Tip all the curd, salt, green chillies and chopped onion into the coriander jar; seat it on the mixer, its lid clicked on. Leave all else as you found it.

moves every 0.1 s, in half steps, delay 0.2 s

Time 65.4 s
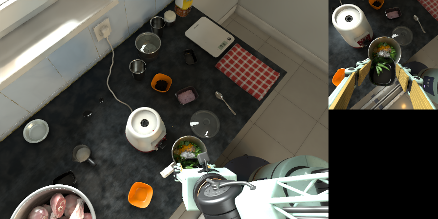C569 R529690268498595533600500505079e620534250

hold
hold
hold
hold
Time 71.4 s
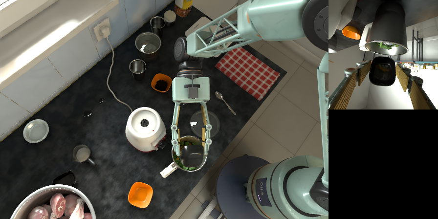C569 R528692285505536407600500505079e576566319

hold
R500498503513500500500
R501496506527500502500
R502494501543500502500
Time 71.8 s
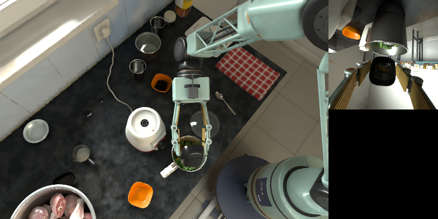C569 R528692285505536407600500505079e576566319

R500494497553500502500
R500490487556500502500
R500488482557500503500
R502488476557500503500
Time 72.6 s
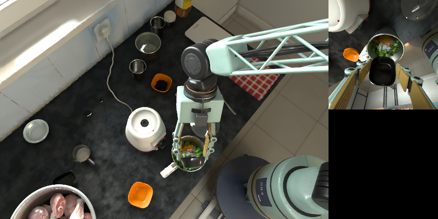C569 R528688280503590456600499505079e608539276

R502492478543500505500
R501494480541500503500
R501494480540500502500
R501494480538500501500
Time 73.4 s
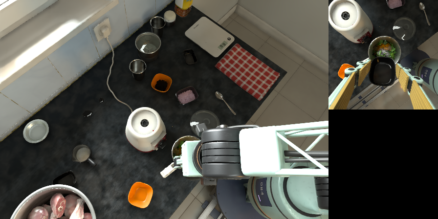C569 R528686272500599513600500505079e625533256

R449482505543494505500
R412474521546488507500
R385476532539482509500
R376482537529476509500
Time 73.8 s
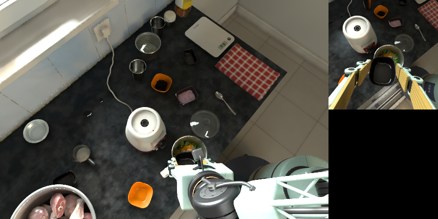C569 R518682272494590544599501511079e616535249

R374490538521472509500
R373496537515470510500
R374500538512470510500
R374500538509470510500
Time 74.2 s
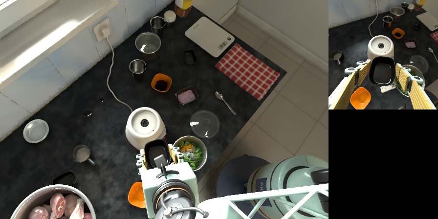C569 R495679278485582555597501525079e604539246

R374500538508470509500
R374500538508468509500
R374500538509468510500
R374498538509468510500
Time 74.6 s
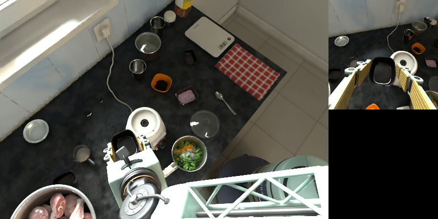C569 R469679285471578555590503544079e590543247

R376500540511470509500
R375500541511470509500
R373500540509470510500
R375498541508468509500
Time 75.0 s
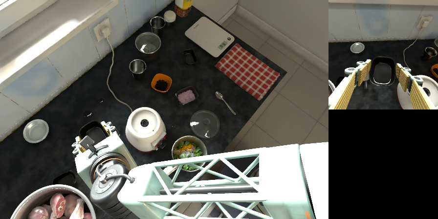C569 R443679292457574552579502561079e578549251

R377508541508470509500
R384522539508472509500
R406544531508476509500
R437564526506482508500
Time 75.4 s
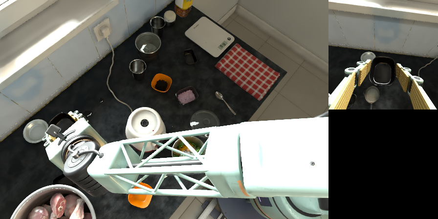C569 R417681299445570546565501576079e564557256

R466578516
R484588510502496504500
R496592507
R502596507
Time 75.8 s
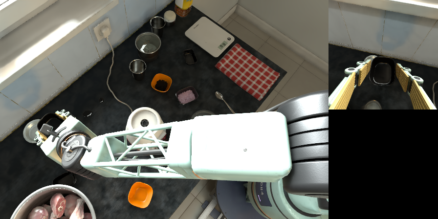C569 R404697302438566542557500582079e549568261

R502594504
R502592501
R502582501
R502570501
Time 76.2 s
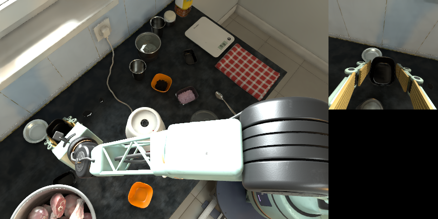C569 R404714303438566542557500582079e542575261

R502552501
R502536501500500500527
R503520500
R501508498
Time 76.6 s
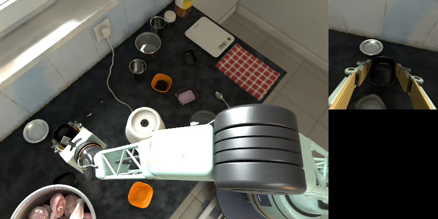C569 R404728303438566542557500582079e534582262

hold
hold
hold
hold
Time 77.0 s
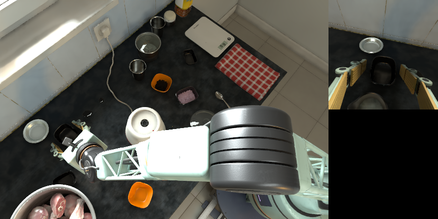C569 R404729303438566543557500582107e533584262

hold
R500496500
R504474498
R509444495
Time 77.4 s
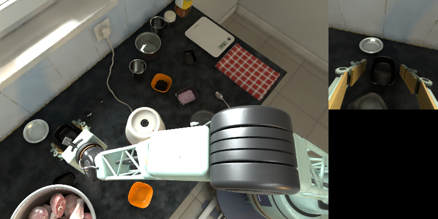C569 R404729303438566542557500582107e533584262

R515412492
R518400494496504502508
R535400505485522508500
R556408520470544517500
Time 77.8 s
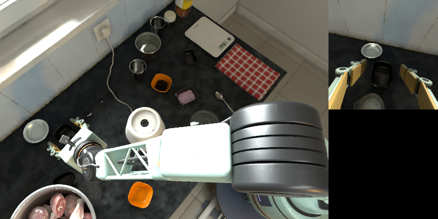C569 R406716302437565542557501582107e539577261

R575416531457562524500
R590424539450574529500
R598434542447580529500
R598446542444582529500
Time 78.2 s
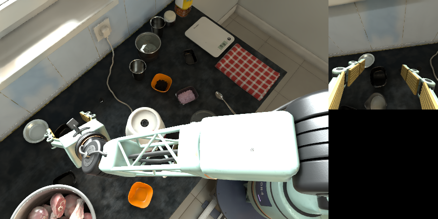C569 R419697306443568546578528556115e554564261

R596458544444584526500
R598468542445586525500
R595478542447586523500
R595484540447588523500
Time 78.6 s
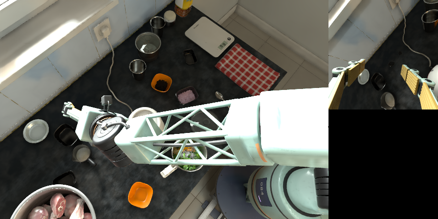C569 R439686315455576547582556490115e570554263

R592490540446588521500
R592494540448588519500
R590498539448586519500
R590498539449588517500
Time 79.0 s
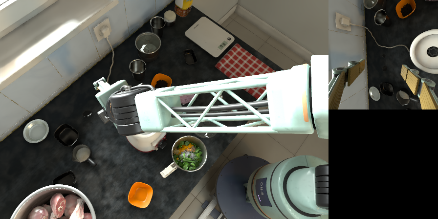C569 R458683323467586540545551427115e582548268

R590500539448588516500
R587502539447588513500
R587502539447588513500
R584504536447588511500
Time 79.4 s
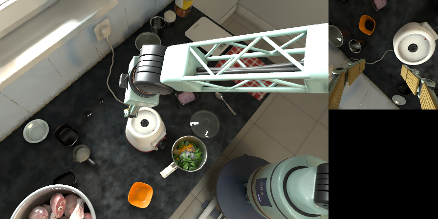C569 R476682331474594524484520403115e593544275

R584506536448588509500
R583510535448588509500
R581518534447588508500
R580520535446586505500
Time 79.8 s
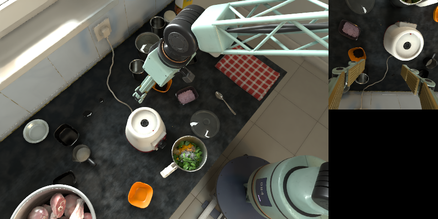C569 R493683339474596504429483432115e602542282

R578526534445584504500
R577530533446584502500
R574536533445582501500
R572544532443580500500
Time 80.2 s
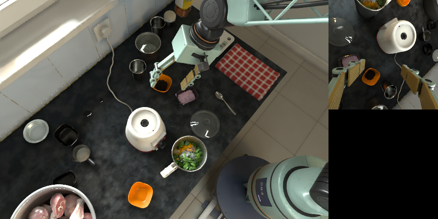C569 R510687346465592485407464498115e610541291

R571550530443580500500
R568552528446576499500
R558550525452566499500
R547546521459552497500
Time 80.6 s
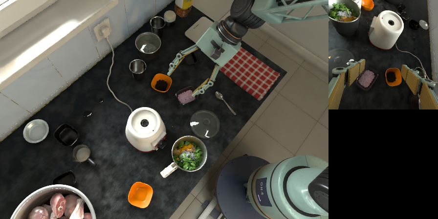C569 R525696353451583474426476563115e615543304

R534532513471536497500
R521522509481524497500
R510512503
hold
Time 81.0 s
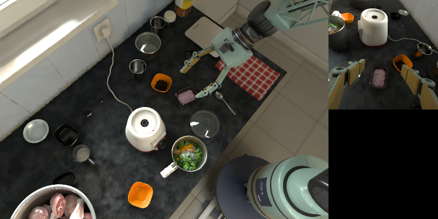C569 R534704357441575471453498588115e618547317

R500498500501500498500
hold
hold
hold
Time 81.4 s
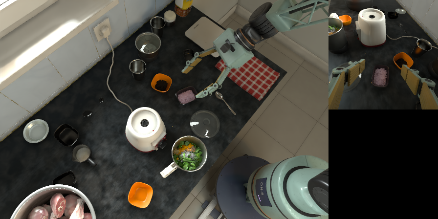C569 R534705357440575471456500590115e619548318

hold
hold
hold
hold
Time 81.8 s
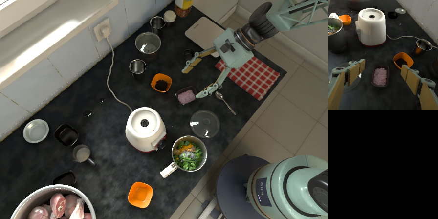C569 R534705357441575471456500590115e619548318

hold
hold
hold
hold
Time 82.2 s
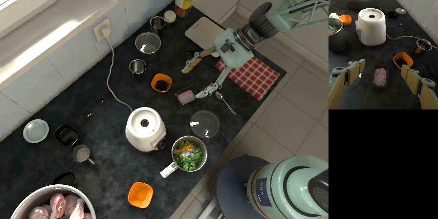C569 R534705357441575471456500590115e619548318

hold
hold
hold
hold
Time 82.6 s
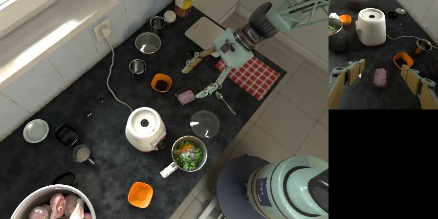C569 R534705357441575471456500590115e619548318

hold
hold
hold
hold
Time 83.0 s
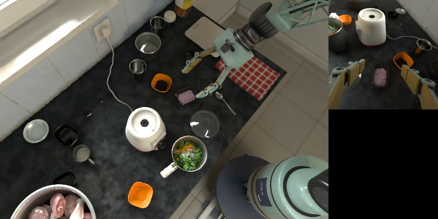C569 R534705357441575471456500590115e619548318

R498520499500500500488
R497544497
R494568495
R495574493
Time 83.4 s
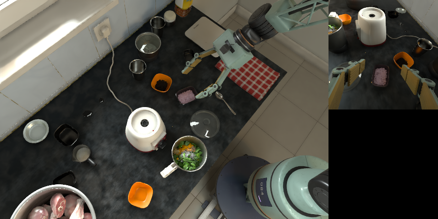C569 R534708357441575471456500590114e618548319

R494570495
R494560498
R495548496
R494544498
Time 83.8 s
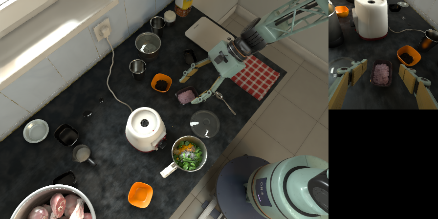C569 R533722356440575471456500590103e612555329

R495538496
R494532498501500498465
R497518497
R498508499
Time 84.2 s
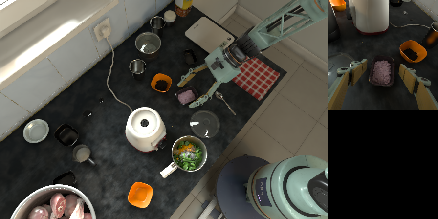C569 R532731355441575471456500590103e607561336

hold
hold
hold
hold
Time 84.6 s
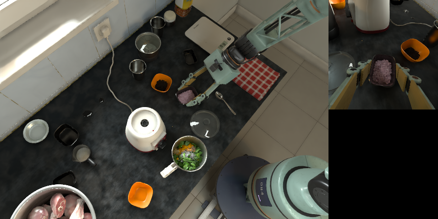C569 R532733355441575471456500590073e606562337

hold
R499474502
R500446500
R503414487503498497500
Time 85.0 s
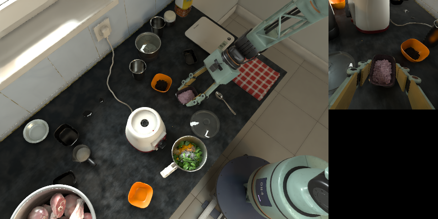C569 R532733355441575471456500590072e606562337

R503402471504494495500
R505402444504488493500
R506414424506484489500
R506424409507480488500
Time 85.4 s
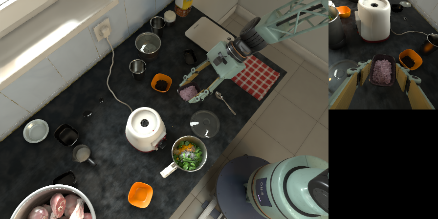C569 R532715351444578472454499589072e612552323

R508426403509478489500
R509428401507478488500
R509430401509478486500
R508440403508480484500
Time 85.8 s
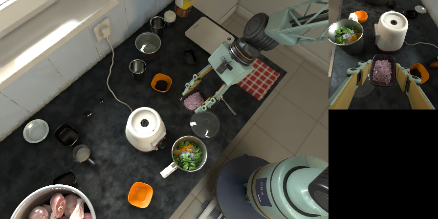C569 R534699333454584471443497582072e620540298

R507454407508482484500
R505472419508484484500
R508486428510486485500
R505496434511488483500
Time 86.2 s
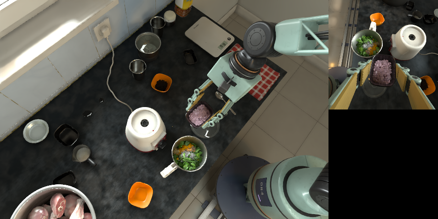C569 R536687313468592475433497574072e629534276

R505502434513490482500
R505504441511492483500
R504506454509494486500
R503504474502496491500
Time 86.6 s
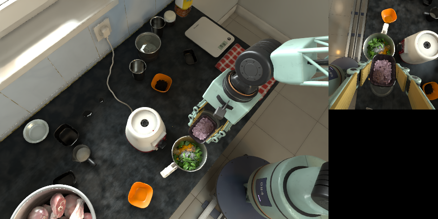C569 R538686300482597484427498569072e633533266

hold
hold
R500498500499500502500
R500500500
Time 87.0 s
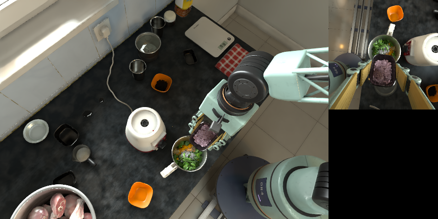C569 R538687295488598486426500567072e632532264

R500502497505500497500
R497506497512500489500
R494510492519500480500
R492512491527500473500
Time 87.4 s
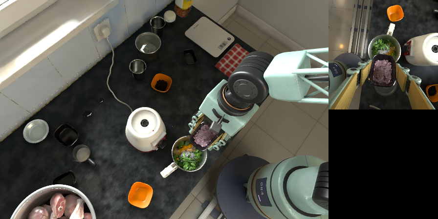C569 R538687295489599488426500567072e632532264

R491512490531500472500
R489506488531498472500
R487506487530498470500
R489504485533500467500
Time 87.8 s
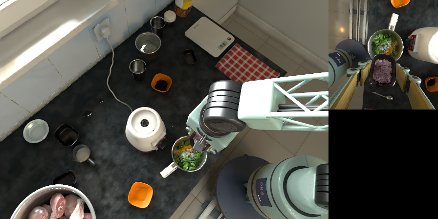C569 R537689293507599508426500567072e623534263

R487504487535500467500
R489504488534500468500
R491504490530500470500
R491504490527500473500
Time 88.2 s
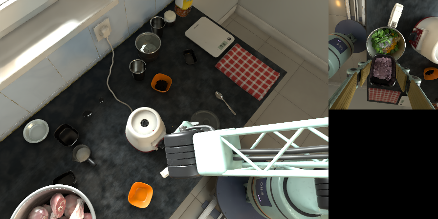C569 R534690290528590532425500567072e604538258

R492504488527500473500
R492504488529500472500
R491504490529500472500
R489504488529502472500
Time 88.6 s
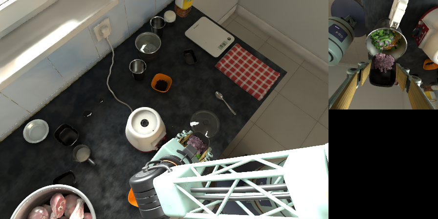C569 R532690288544575550425500566072e585546252

R492504488529502472500
R492506488529500472500
R493506489529500472500
R492506491529500472500
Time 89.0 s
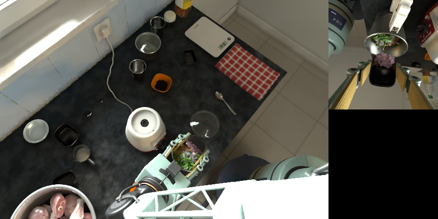C569 R530691286556554563426500567072e565557244

R492508491529500472500
R492508491525500476500
R495506493519500480500
R498504496513500487500
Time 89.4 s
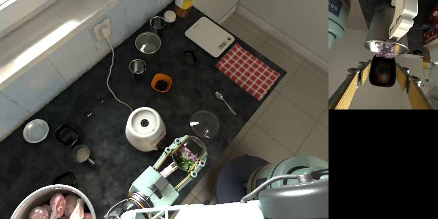C569 R528692283564529571426500567072e547571236

hold
hold
hold
hold
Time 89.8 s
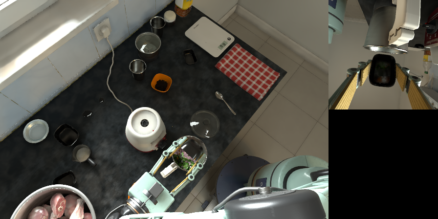C569 R527693282565518573425500566072e538580233

hold
R503498503491500508500
R506494508480500517500
R511490512469502528500
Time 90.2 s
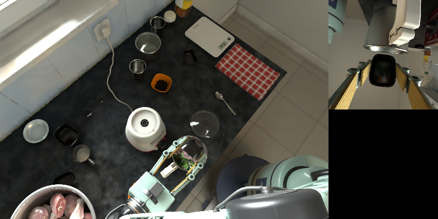C569 R527693283565519573425500567072e538580233

R513492513461502535500
R514492514459500536500
R516494516461500538500
R514496514461500538500
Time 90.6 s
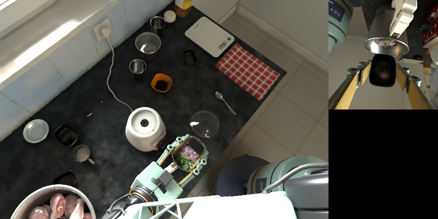C569 R529691285560546565426501567072e553566239

R513496516460500539500
R513494516457500539500
R516494516457500539500
R516494516457500539500
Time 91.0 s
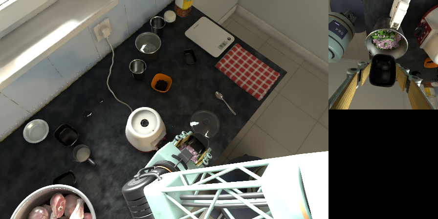C569 R532691288544576548426500567072e579549250

R514496514460500539500
R511496515461500538500
R511496512465502533500
R511496512467502533500
